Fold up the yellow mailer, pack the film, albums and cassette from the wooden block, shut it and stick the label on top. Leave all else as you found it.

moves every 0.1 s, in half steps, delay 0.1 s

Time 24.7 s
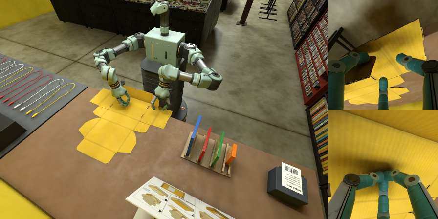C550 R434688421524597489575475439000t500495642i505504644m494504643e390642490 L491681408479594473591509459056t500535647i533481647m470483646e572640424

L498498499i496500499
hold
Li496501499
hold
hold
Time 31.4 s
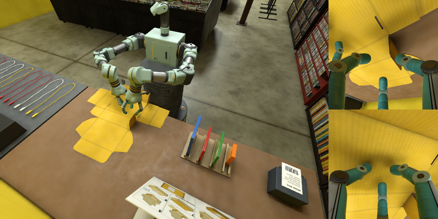C550 R433683418521597485576474441047t500459650i524512647m475512648e390638490 L452665389474596487589519460049t500532647i529484647m472483647e530627424

R362442493464478489500t500498497i515510500m487509499 L506534596567468484500t500488500i489506500m511507500
R351464495458474487500t500502497i516510499m485509499 L499552604566474482500t500488500i489506500m511507500
R347474493456474486500t500501498 L492566610561484479500t500497499i496502498m504502498
R351484495457474484500t500501499 L490572609550494480500t500487494i484509491m516509491
R362500494456474482500m498502500 L497572603538498484500t500498499i497502499m503502499
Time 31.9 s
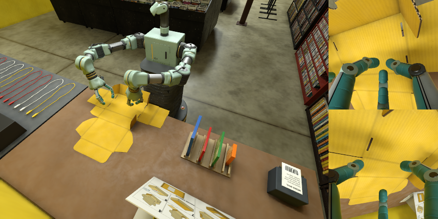C550 R403670415534588466581454462075t500452647i539522647m461522647e378637503 L453671410484595528597519489014t500514647i514492647m487493647e524631425

R395532496463478480500 L503566584523500489500t500488495i487508493m514508493
R444568495471484481500 L510558561t500483490i480511486m520512485
R489574496484490486500 L512550538t500502502i503498503m498499503
R505550498493496491500 L511542521t500498499i496502498m504502498
R517516495 L507528511499500502500t500488493i485508490m516509489
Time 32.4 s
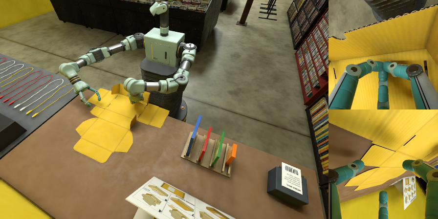C550 R383678413552571452576436488078t500453647i541524646m459524647e374648508 L453686428492589544599513493000t500507644i506497643m494497643e524645424

R533500491 L504514506t500500501i500500501m501500500
R549498484 Lt500497499i495503498m505503497
R557498478 Lt500493497i489506494m511506494
R547498481 L498492495497500501500t500493496i490505493m509506494e492504504
L492466487490500505500t500499499i497501498m502502499e487482502
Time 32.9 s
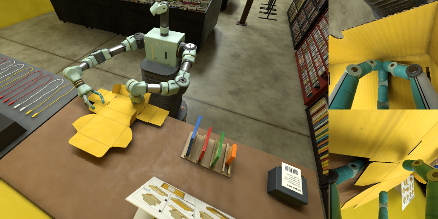C550 R390681410553569451575435489078t500453647i541524646m459524647e376651507 L454689429491590544599514493000t500508645i507497644m495497644e526647424

L479454469474500512500t500504502i503498502m496498503
R506496502 L466460454452500521500t500503502m496498503
L461490450442500526500i502498502
Rt500499500 L467516456447500523500
L481534472464500517500
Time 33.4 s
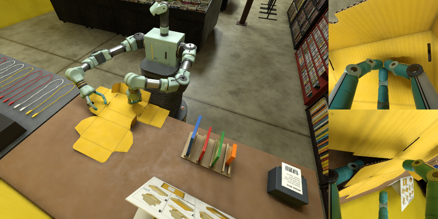C550 R393681409553569451575435489078t500453647i541524646m459524647e376651506 L448684421482596522597521488005t500511646i509495646m491495646e526644424

L492546487481500510500
L499540496492500505500
L502530501t500504502
Rt500501500 Lt500506503
Lt500507504
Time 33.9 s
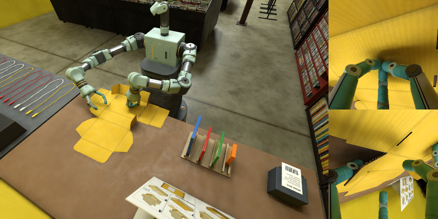C550 R393680409553569451575435489079t500452647i541524646m459524647e376651505 L445688417473596505595527484002t500506644i509494646m492494646e528648423

Lt500508505m498500501
Lt500509505i500501501
R500494500504500506500t500503500i497498500m503498500 Lt500510505
R496484499514504516500t500508499i491495499m509494499 Lt500512506
R508466495519506524500t500514498i483490497m517490497 Lt500513506m497500502
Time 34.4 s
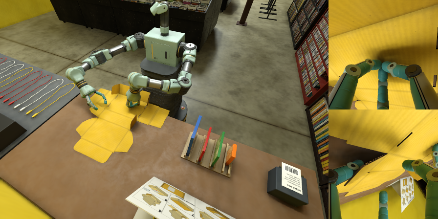C550 R393680409552571452576436488077t500453647i540523646m460523647e377651505 L445688417473596505595528484002t500506644i509494646m492494646e528648423

R532446488518508528500t500519496i476486493m524486493
R560444481514508526500t500508498i489494497m511494497 Lt500514507m497500502
R580454474510508525500t500495502i509506503m490506503 Lt500515507
R588478468510506520500t500492503i513508505m487508505 Lt500516507
R590504463507504515500t500494503 Lt500517508i501501501m496500502
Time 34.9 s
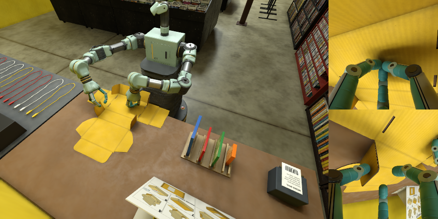C550 R402671405534584458586454477050t500462646i527516645m473515645e381639499 L445688417473596505595528484002t500506644i509494647m492495646e528648423

R584530462505502510500 Lt500518508
R574552465504502508500 Lt500519508
R554554475t500502500 Lt500520508
R531538486 Lt500521508
R502504501502502507500t500503499 Lt500522508m496499502
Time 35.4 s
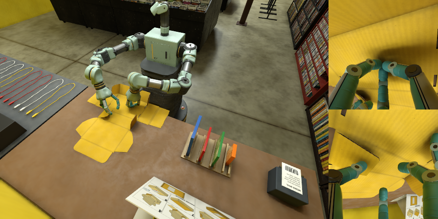C550 R418679398527588461588461474062t500459648i533519647m467519647e390640490 L445688417473596505595528484002t500507645i509495647m491495647e528648423

R476468519507506517500t500503499 Lt500523508m495499501
R451452535511510529500t500507499i496497500m505497500 Lt500523508
R432460546516510533500 Lt500524508
R426482545516510533500t500512500i490494500m511494500
R433500539513508528500t500512500i490494500m510494500
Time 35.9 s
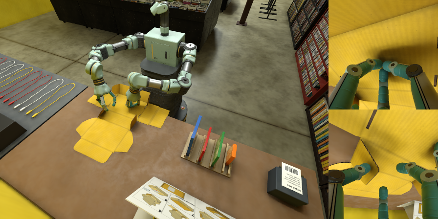C550 R410674404510593466592478467052t500466647i530517647m471517647e389633491 L445688417473596505595528484005t500508645i509495647m488494647e528648423

R449506528512508526500t500512500i489494500m511493500 Lm499499501
R470508517515508524500t500512500i489494500m511493500 Lt500524509
R487504506513508522500t500505500i495497500m505497500 Li502499501m500499501
Rt500505500i495497500m506497500 Lt500524509
R501498498504502506500t500506500i495497500m506497500 Lt500525509m501499501
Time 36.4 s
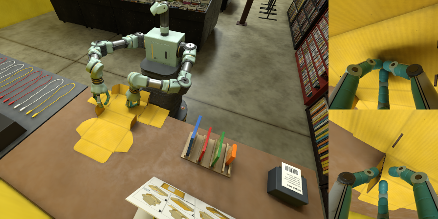C550 R400675409491596475592499461021t500482647i517510647m484509647e389627492 L445688417473596505595528484005t500508645i509496647m488494647e528648423

Li502498500
Rt500506500i495497500m506497500 Lm502499500
Rt500506499i495497499m506496499 Lm502499500
R502500501t500506499i495497499m506496499 Li499500500
Rt500501500i495497500m506496499 Lm502499500
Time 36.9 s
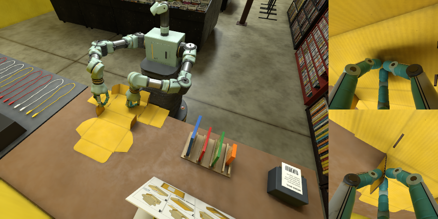C550 R400675409490597476592500460006t500489647i511506647m491506648e391626491 L445688417473596505595528484006t500508645i511494647m489494647e528648423

R507500511t500506497i494496497m508495495 Lt500526509
R516500527t500517490i481489486m520487484 Lm502500500
R525504543t500528481i471483473m530481471 Lm502500499
R528510551501502498500t500530478i469481469m532480468
R530520551t500529479m532480467
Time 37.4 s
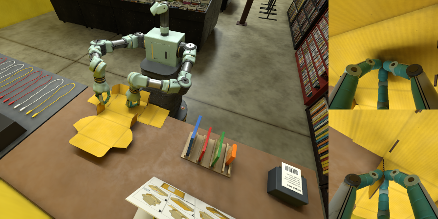C550 R402675413489596475592500460000t500491646i506504645m496504646e388626494 L445688417473596505595528484004t500508645i510494647m491494647e528648423

R533530550503504497500m532480468
R536542541506504496500t500528481 Lt500527509m499501500
R538550529511506493500t500527481
R535554515516506491500
R528556504521506489500
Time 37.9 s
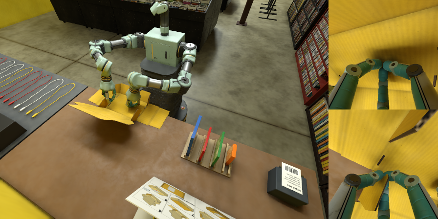C550 R409681422490597477590499457000t500492645i505506645m496504646e383628498 L445688418473596505595527484004t500508645i510494647m491495646e528648423

R521556501520504490500
R512556502t500526482
R506548502508500496500
hold
Ri473477471 Lt500528509
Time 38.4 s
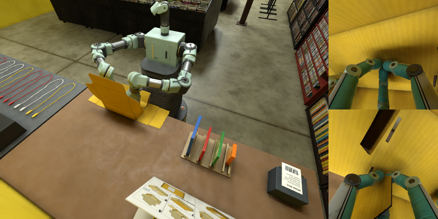C550 R412688423493599486589500454000t500493644i503509644m495503646e386632494 L445688418473596505595527484004t500508645i510494647m491495646e528648423

hold
hold
L507478498t500537508i507496500m493495500
L513426500t500548505i514492500m486492500
L518376502t500547503m487492500
R500528500 L526356503498502499500t500502499i502499500m498499500
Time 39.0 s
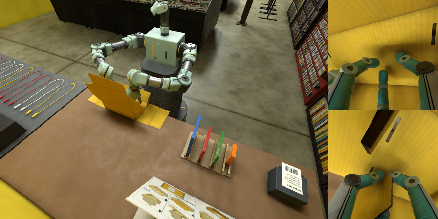C550 R412688423493599487589500454000t500493644i503509644m495503645e386632494 L446681417474596505595527484040t500544651i517490647m483490646e528645423

L563382497485506495500t500482497i504498500m496497500
L603426486472510490500t500484497i510494500m490494500
L638466478462512488500t500502497i518489500m481489500
L649484475460512488500t500515498i521488500m479488500
L652492474458514487500t500513499
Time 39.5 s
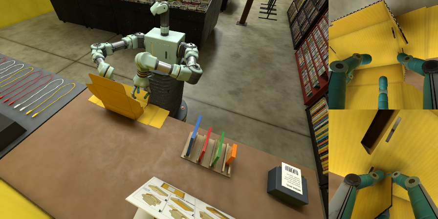C550 R412688423493599486589500454000t500493644i503509644m495503645e386632494 L465662415479597490595518475059t500540647i531482647m469482647e540628422

L651494476458514487500m491495500
L649494475456514486500
L647500477458512487500
L629524479460512488500
L602552482465508490500
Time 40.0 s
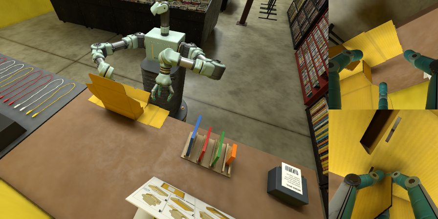C550 R412688423493599486589500454000t500493644i503509644m495503645e386632494 L498661409484590460593499462084t500550646i543475647m457475647e572623426

L562586486474506495500
L527606491484502498500
L504612489489500500500
L492602480491500501500
L481568459
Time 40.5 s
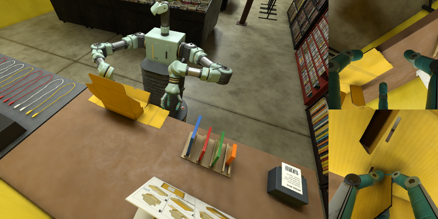C550 R412688423493599486589500454000t500493644i503509644m495503645e386632494 L509680405486583446591490460084t500550646i543475647m457475647e587634429

L472526443
L475470453
L483426477
L483398500
L475394510
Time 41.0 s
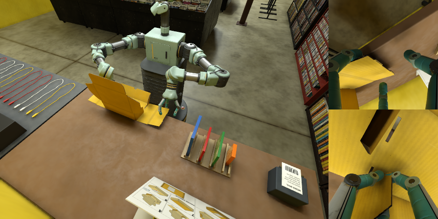C550 R412688423493599487589500454000t500493644i503509644m495503645e386632494 L505679397485582445591490460085t500550646i544475647m457475647e584638428

L460400517
L450410520
L460438517
Li498499500
Li497499499
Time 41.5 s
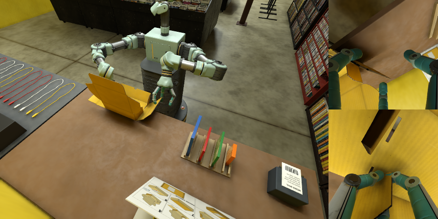C550 R412688423493599486589500454000t500493644i503509644m495503645e386632494 L497661401485582445591490460085t500550646i545475647m457475647e575625426

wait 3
Li498499500
hold
L496500499
Li498499501
hold
hold
L478482507i497500500
L458466515
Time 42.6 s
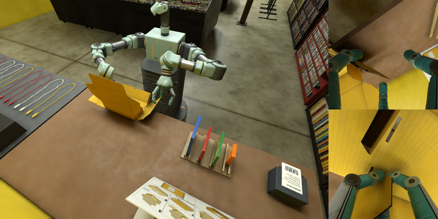C550 R412688423493599486589500454000t500493644i503509644m495503645e386632494 L497660401485582445591490460084t500550646i544475647m457475647e574624426

L441454523
L438458524
L439464522505500504500
L437474520510502508500
L435484515521504512500i498499500
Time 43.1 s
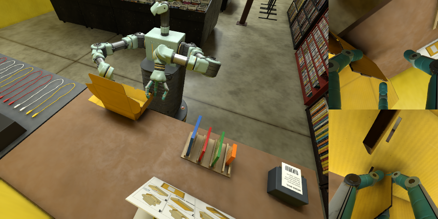C550 R412688423493599486589500454000t500493644i503509644m495503646e386632494 L486653405485582445591490460084t500550646i543475647m457475647e563618425

L429494513533506514500
L431510515547504506500
L432526522557504495500
L439540529556506482500
L450548533547508475500t500504500i504496500m497498500
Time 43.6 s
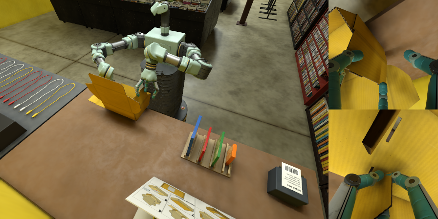C550 R412688423493599486589500454000t500493644i503509644m495503646e386632494 L472653409479593469590506457083t500550646i541476647m457475647e550621423

L479548541529508479500t500512500i514489500m489494500
L512546549512504490500t500503500i510492501m498499500
L535542562492500505500t500508500i517488500m493496500
L542540566476498519500t500512500i517490499m489493500
L534546559457498531500t500514500i512494499m487490499
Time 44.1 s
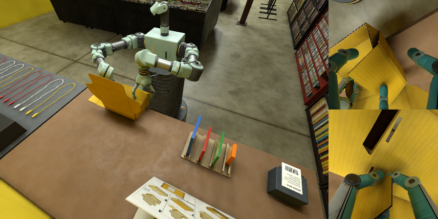C550 R412688423493599486589500454000t500493644i503509644m495503646e386632494 L469663419488599489589506455099t500557647i550469647m449473647e543624423

L518548538446500538500i506498500m490490499
L494534498463504527500i501501500m495492499
L476514461490504509500m500494500
L466502436513504492500m502496500
L466504436521502484500m504498501
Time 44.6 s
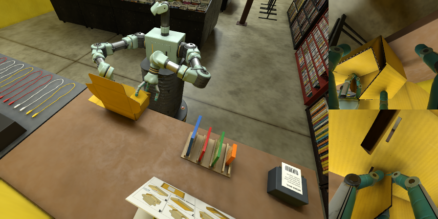C550 R412688423493599486589500454000t500493644i503509644m495503646e386632494 L471670423469588463587511453130t500570647i562464647m433462646e553634421

L475510453527498478500i498501500m504500501
L483514470530496475500m505502501
L491516484532494471500m505503501
L493516489529494472500i497501501m505504501
L496514494520494480500m504505501
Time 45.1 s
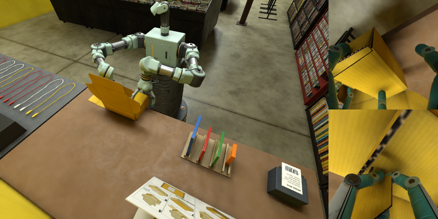C550 R412688423493599486589500454000t500493644i503509644m495503646e386632494 L466672415483597482589507455129t500571647i563465646m437460646e544632421

L499508497i496501501m503505501
Lm503505501
hold
Li496500501m502505501
L501504498503498499500i495500501
L502512494509498493500m503505501
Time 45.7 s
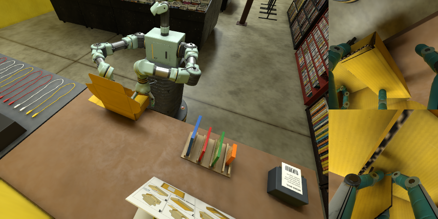C550 R412688423493599486589500454000t500493644i503509644m495503646e386632494 L466674414492599490590503457126t500570647i562465646m439463646e539630422

L503524492517496487500m503506501
L508532490521494478500m503506502
L512536491518494473500
L517532493508496471500
L520528497501498473500i496502501
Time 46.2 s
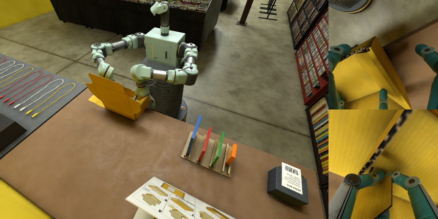C550 R412688423493599486589500454000t500493644i503509644m495503646e386632494 L467678414502600501591499459125t500570647i561464646m439465647e534630423

L521524501499500480500
L519522505498498487500
L509516505500500494500
L497512508503504499500i498501501m503506501
L487504508503506503500i502500500m504508501
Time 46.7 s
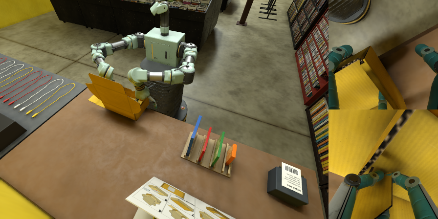C550 R412688423493599486589499454000t500493644i503509644m495503646e386632494 L471682414514599501590488459125t500570647i558466647m438462646e531629423

L481498510504506506500i503499499
L484496509502504505500i503499499m504505501
hold
Lm503502501
hold
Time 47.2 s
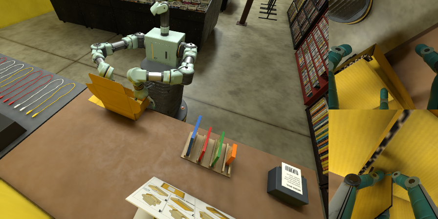C550 R412688423493599486589500454000t500493644i503509644m495503646e386632494 L468683416511599503589491455123t500570647i560465647m440468647e530630423

Lm502500500
hold
Lm501499500
L503500499
L504500499m500499500
